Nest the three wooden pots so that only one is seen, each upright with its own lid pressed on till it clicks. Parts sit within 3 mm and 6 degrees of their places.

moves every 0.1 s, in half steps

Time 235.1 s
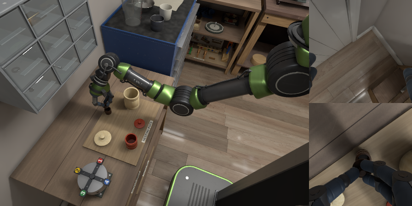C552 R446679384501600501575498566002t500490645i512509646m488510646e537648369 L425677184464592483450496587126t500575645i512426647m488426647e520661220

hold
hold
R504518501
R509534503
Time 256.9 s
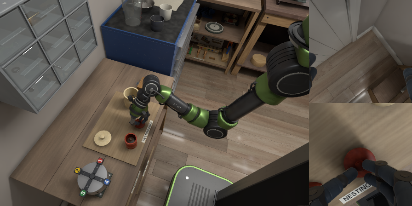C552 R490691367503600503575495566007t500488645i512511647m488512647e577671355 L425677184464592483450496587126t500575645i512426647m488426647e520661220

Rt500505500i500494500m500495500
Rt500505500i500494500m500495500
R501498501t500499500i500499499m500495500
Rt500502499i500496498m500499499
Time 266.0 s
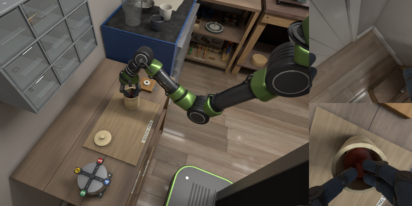C552 R478676398504600499598496520008t500487645i512512646m488511647e560663369 L425677184464592483450496587126t500575645i512426647m488426647e520661220

R501496501
R501486501
R501472501
R503456500
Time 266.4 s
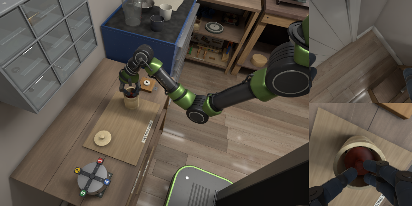C552 R478673398504600499598496520009t500487645i512512646m488512646e559662369 L425677184464592483450496587126t500575645i512426647m488426647e520661220

R503446500
R503458500
hold
hold
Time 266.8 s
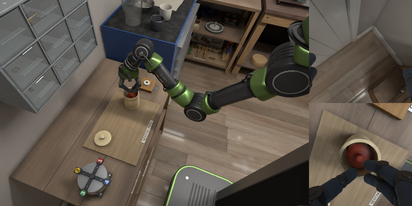C552 R478667398504600499598496520009t500487645i512513646m488512646e556660371 L425677184464592483450496587126t500575645i512426647m488426647e520661220

hold
hold
R494484489500494500500t500491500i500509500m500510500
R484472471500490500500
R465476439500482500500
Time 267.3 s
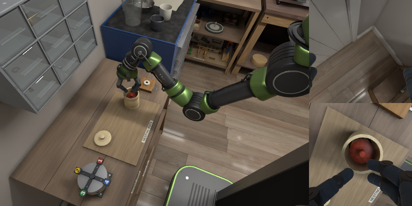C552 R476664395505600499597496524023t500480645i512519646m488519646e554659371 L425677184464592483450496587126t500575645i512426647m488426647e520661220

R449494412500478500500
R437512395500474500500
R434522390501472501500
R432524388500472503500
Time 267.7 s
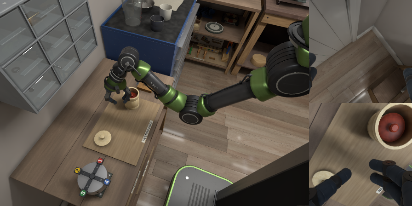C552 R466666379505600501593495537027t500478645i512521646m488521647e548657365 L425677184464592483450496587126t500575645i512426647m488426647e520661220

R434526387500472503500
R435528388499472501500
R435532391500472500500
R440546398500472503500
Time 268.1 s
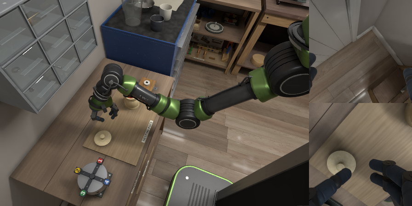C552 R452672357505600502584495554027t500478645i512521646m488522647e542654357 L425677184464592483450496587126t500575645i512426647m488426647e520661220

R447560411500474503500
R466570437500476503500
R482568466499482501500
R494546489499490501500
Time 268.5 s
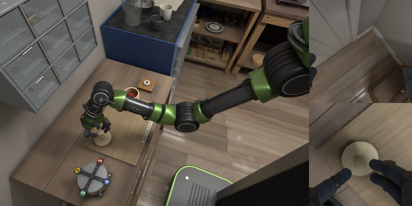C552 R446683346504600503576495565027t500478645i512521646m488522647e540653352 L425677184464592483450496587126t500575645i512426647m488426647e520661220

R500522497
hold
hold
hold
R506516503
